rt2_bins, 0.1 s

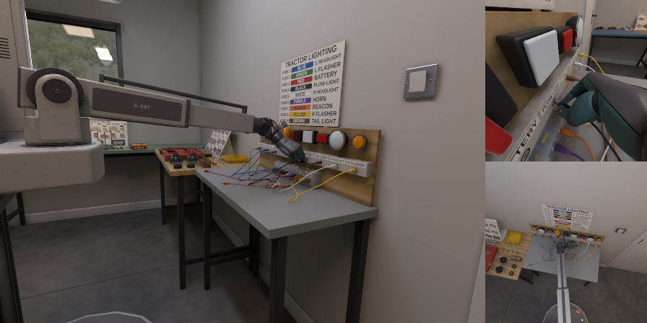R 925 -60 902, 62 -11 -78, -17 -99 0, 0, tips 19 42 121, 17 63 122, 7 32 69, -8 29 64, -17 31 56. Base. Camera 88 -805 1074, 56 81 -17, 83 -56 2

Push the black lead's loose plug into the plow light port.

0 127 128 128 128 128 128 255 128 128 128 128 128 128 128 128 128 128 128 128 128 128 128 128 128 128
